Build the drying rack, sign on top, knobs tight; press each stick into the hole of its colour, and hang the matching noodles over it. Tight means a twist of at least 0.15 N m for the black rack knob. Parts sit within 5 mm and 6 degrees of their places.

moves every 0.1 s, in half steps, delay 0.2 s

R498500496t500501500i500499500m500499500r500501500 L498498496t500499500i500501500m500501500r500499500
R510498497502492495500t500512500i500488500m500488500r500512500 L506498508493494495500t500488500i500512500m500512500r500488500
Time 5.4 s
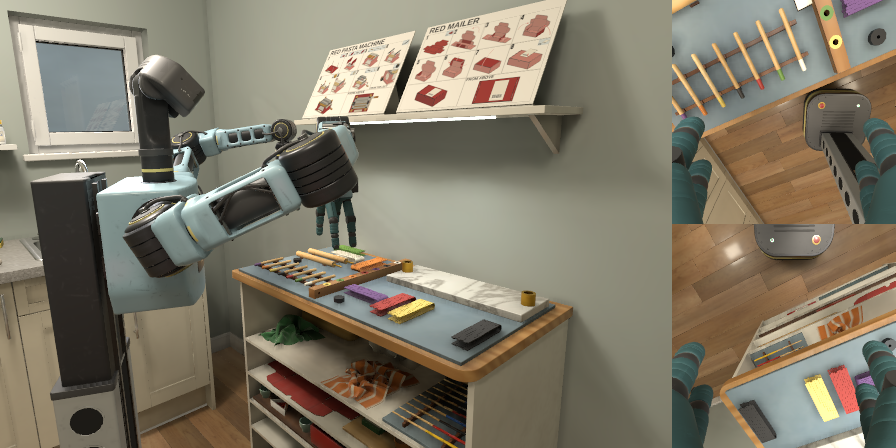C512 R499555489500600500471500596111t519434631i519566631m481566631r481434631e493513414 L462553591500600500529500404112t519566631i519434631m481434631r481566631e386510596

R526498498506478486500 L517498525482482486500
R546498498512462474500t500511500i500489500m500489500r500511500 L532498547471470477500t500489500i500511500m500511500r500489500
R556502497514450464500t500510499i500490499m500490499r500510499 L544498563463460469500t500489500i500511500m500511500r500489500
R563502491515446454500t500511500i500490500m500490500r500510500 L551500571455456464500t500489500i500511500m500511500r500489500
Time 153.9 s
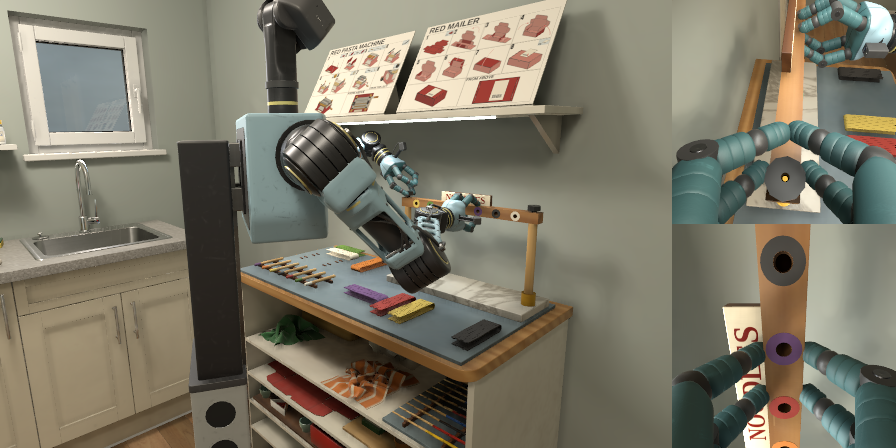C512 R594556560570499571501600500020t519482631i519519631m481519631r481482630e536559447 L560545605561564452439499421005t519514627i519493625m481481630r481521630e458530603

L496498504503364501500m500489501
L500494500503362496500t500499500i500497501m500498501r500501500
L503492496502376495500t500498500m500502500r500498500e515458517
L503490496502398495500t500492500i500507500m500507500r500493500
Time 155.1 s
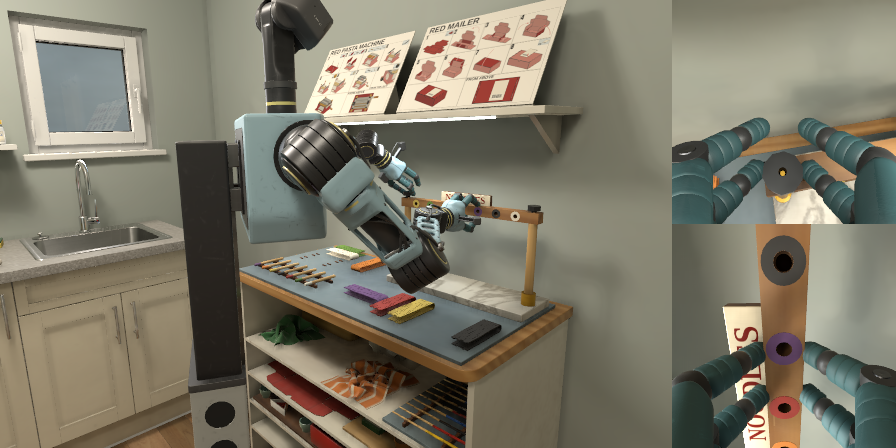C512 R594556560570499571501600500020t519482631i519519631m481519631r481482630e536559447 L560544608568565535546500411011t519514629i519487629m481479631r481519630e450529603

L498502501500618500500t500494498i500511494m500530486r500471486
L500500500498624496500t500501501i500501500m500521492r500480492
Rt499532483i501455468m501456470r501546462 L502498499497614495500t500507503i500492504m500511497r500489497
L502498499497600495500t500512504i500484506m500502500r500498500e563456525
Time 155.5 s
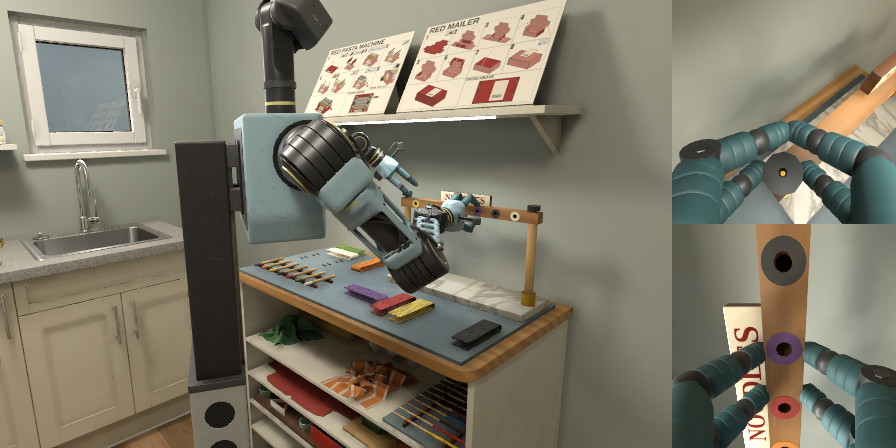C512 R594556560570499571501600501020t519482631i519519631m481519631r481482630e536559447 L560545606574566487483500401000t519509626i519497624m481480630r481519630e448533601

L498498501498588496500t500510503i500487504m500504499r500496499
L497498499501576497500t500501500i500498500m500512496r500489496
L498498496502548499500i500504498r500487496
L499498498503500501500t500501500i500499500m500505498r500494498
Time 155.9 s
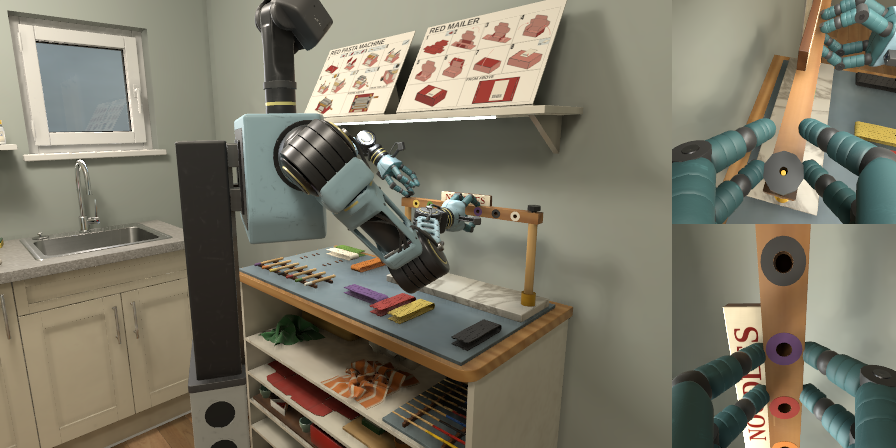C512 R594556560570499571501600501020t518482631i519519631m481519631r481482630e536559447 L559545606557564448433500425018t519519630i519485629m481479631r481521631e460528604

L497500499501454502500t500510502i500488503m500496501r500504500e435478503
L497500495501424502500t500513502i500482503m500492501r500508500e413506491
L497500495501408502500i500486502m500491501r500509500e422538478
L499498498500396500500m500493500
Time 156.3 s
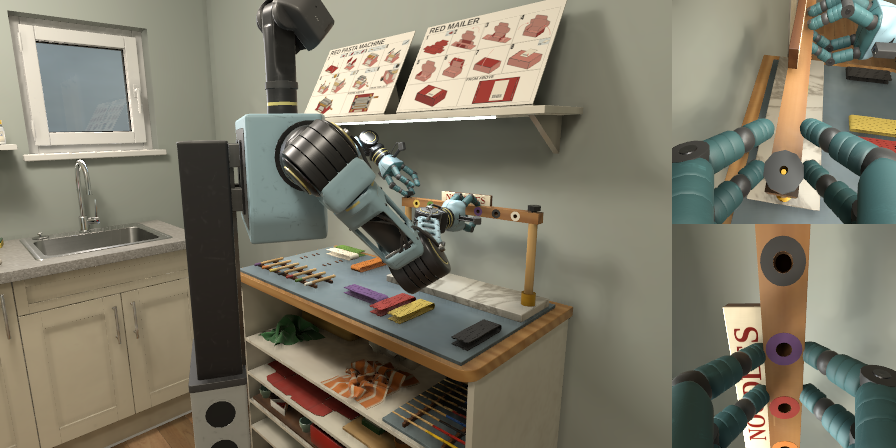C512 R594556560570499571501600501020t518482631i519519631m481519631r481482630e536559447 L560545606563565458445500417029t519524631i519479630m481477631r481523631e455528604

L499498503502382499500m500497500r500503500
L500496500501372497500
L501492497501378497500
L503490496502396495500
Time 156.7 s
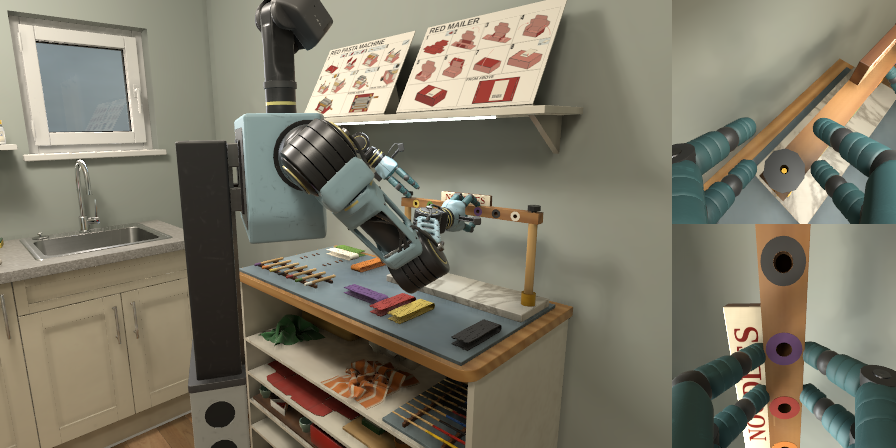C512 R594556560570499571501600501020t518482631i519519631m481519631r481482630e536559447 L560546607574566507509500400041t519529631i519472631m481471631r481529631e446532601

L499492503502432495500
hold
hold
hold
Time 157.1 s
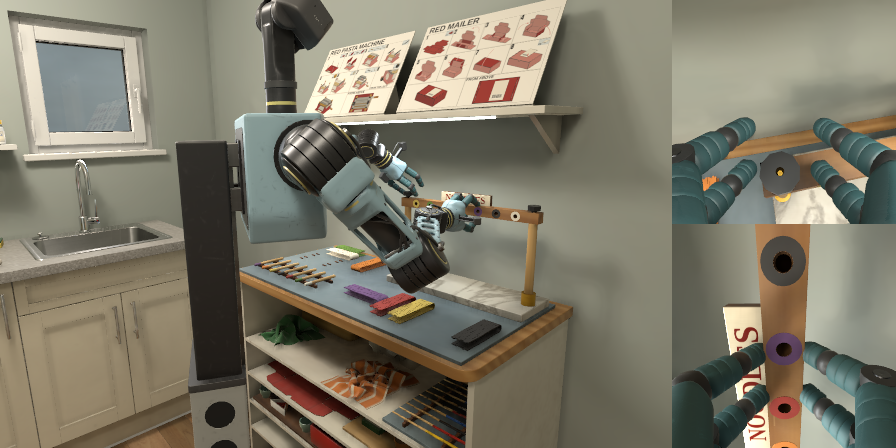C512 R594556560570499571501600501020t518482631i519519631m481519631r481482630e536559447 L560544608565564542554500416041t519529631i519471631m481471631r481529631e451518605

hold
Lt500495500i500505500m500506500r500494500
L499502498t500496500i500504500m500505499r500495499
Lt500486497i500521495m500522494r500479494
L500500496499504503500t500495500i500504500m500505500r500495500
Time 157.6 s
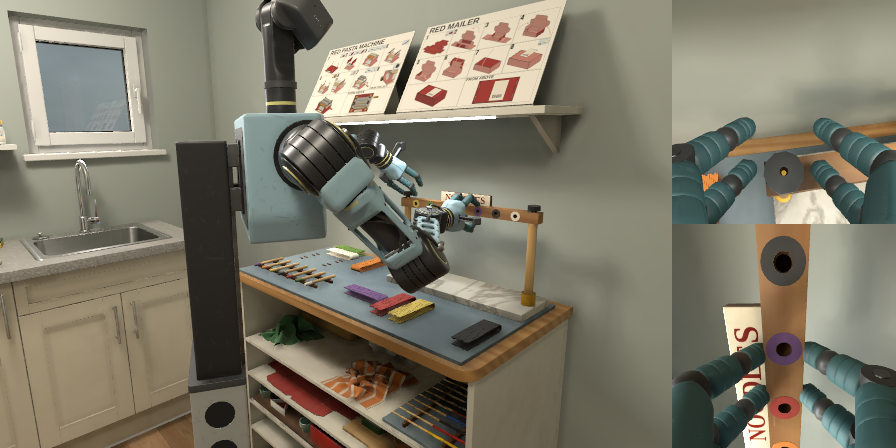C512 R594556560570499571501600501020t518482631i519519631m481519631r481482630e536559447 L560544608564564542555500416038t519527631i519473631m481473631r481527631e451518605

L500500496499518503500t500496501i500503501m500500501r500501501
L500500496500536500500i500498502m500500501r500501501
L497502499500564500500t500489496i500518493m500521492r500480493
L497502499500590500500t500477488i500535480m500538480r500463481
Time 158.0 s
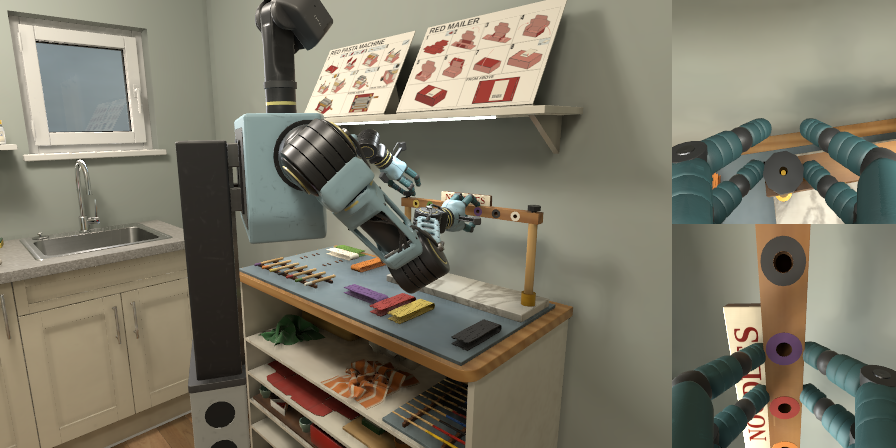C512 R594556560570499571501600501020t518482631i519519631m481519631r481482630e536559447 L560545608566565538549500413023t519520631i519481630m481476631r481523631e450524604

L498500501500610500500t500475486i500537476m500542475r500460476
L499498498499618498500t500488493i500519488m500535481r500465481
L501496497500606496500t500495498i500508496m500527488r500473487
L503496496500592496500t500502501i500499501m500517494r500482493
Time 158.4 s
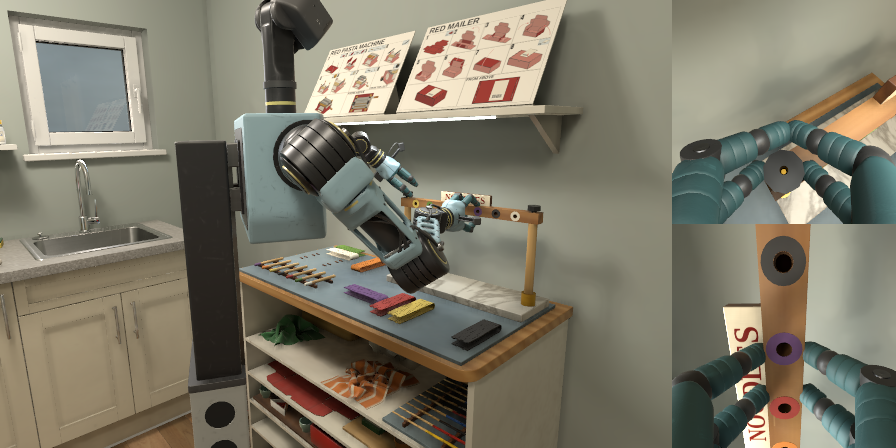C512 R594556560570499571501600501020t518482631i519519631m481519631r481482630e536559447 L560545607575566498497500400000t519508626i519498624m481480630r481520630e447532601

L501496497501578497500t500508503i500490504m500508498r500491497
L498496501499568498500t500512504i500484506m500502500r500498500
L496496500499558498500i500486505r500498499
L499496498500528500500t500507502i500489503m500501500r500499499
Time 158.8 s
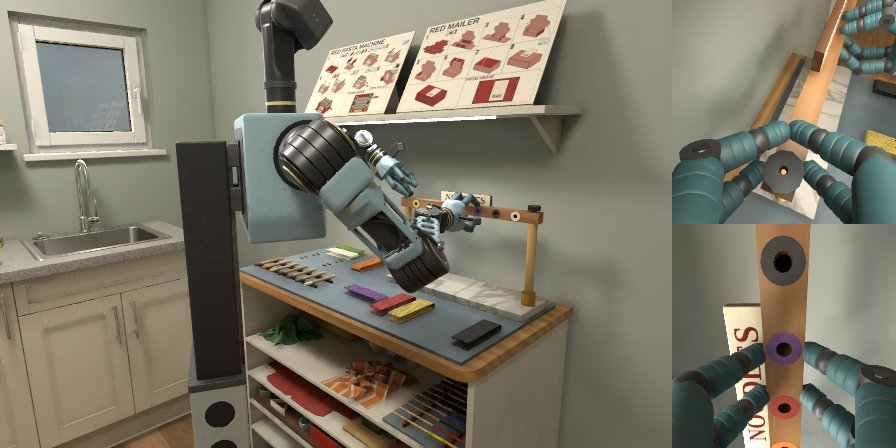C512 R594556560570499571501600501020t518482631i519519631m481519631r481482630e536559447 L560545605563565458445500416003t519513628i519494626m481479630r481521631e455524605

L499498498502490499500t500507501i500489502m500496500r500503500
L499498498503462501500t500509501i500488502m500493501r500506501
L498500492501448502500i500489501m500492500r500506500e432474498
L500500491501428502500t500504500i500494500r500505500e439526485
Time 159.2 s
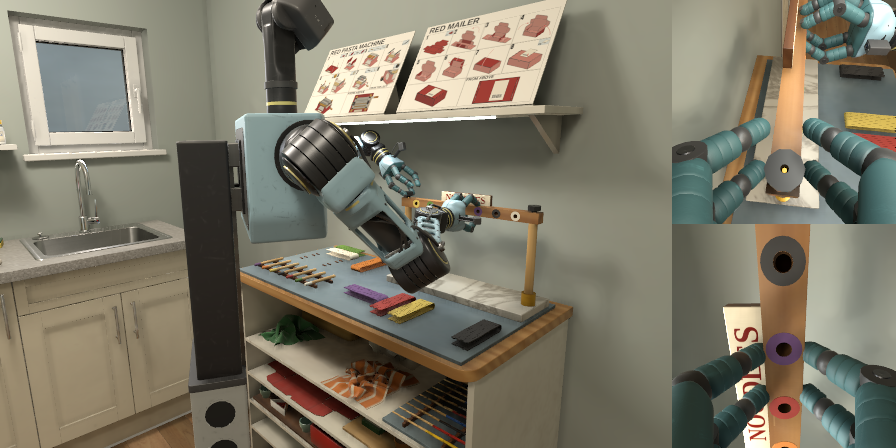C512 R594556560570499571501600501020t518482631i519519631m481519631r481482630e536559447 L560545606559564451436500423028t519523631i519479630m481477631r481523631e456523605

L501502497500406500500i500497500m500497500
L498498505502384499500
L496494504501372497500t500498500i500502500m500502500r500498500
L497492499501376497500t500497499i500505499m500505499r500495499
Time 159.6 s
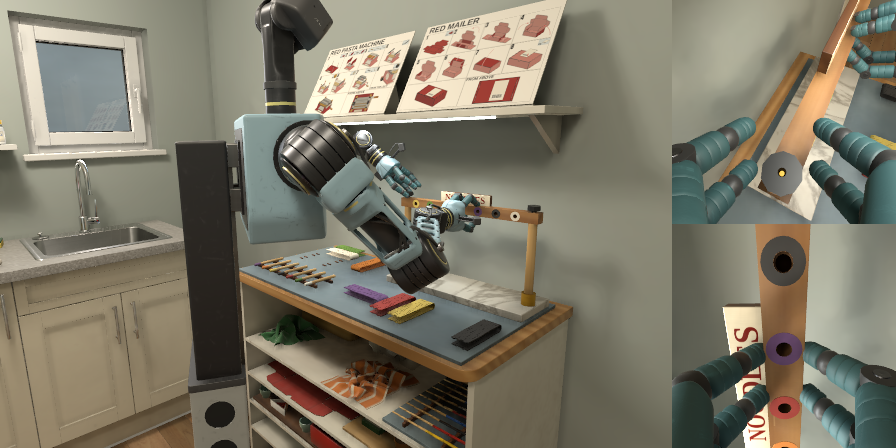C512 R594556560570499571501600501020t518482631i519519631m481519631r481482630e536559447 L560546606573566482476500403041t519529631i519471631m481471631r481529631e446528602

L501492497502392495500t500499500i500501500m500501500r500499500
L503494501502424495500t500490500i500510500m500510500r500490500
Lt500491498i500513497m500513497r500487497
Lt500499500i500501500m500500501r500499500
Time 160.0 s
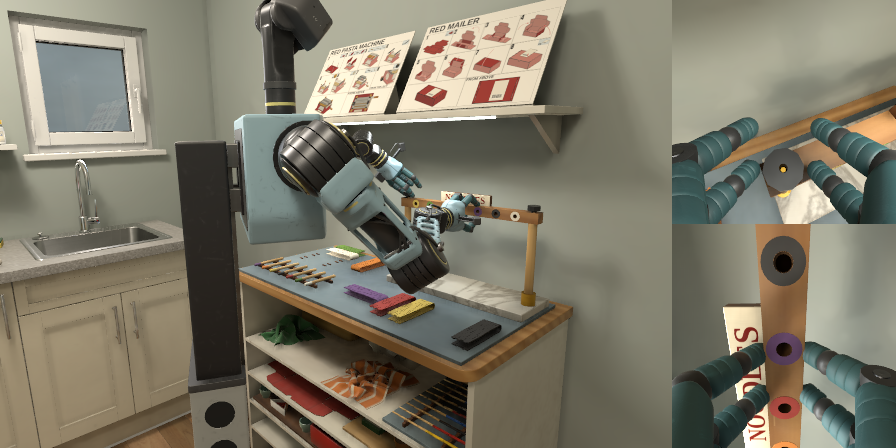C512 R594556560570499571501600501020t518482631i519519631m481519631r481482630e536559447 L560545607567566534545500411037t519527631i519474631m481473631r481526631e450516605

L496498500t500498500i500502500m500501500r500499500
L497498499500512500500t500488497i500517494m500521493r500480493
L499500498500528500500t500474489i500536481m500538480r500462480
L499502498499556503500t500471484i500541471m500545470r500455470e465592479
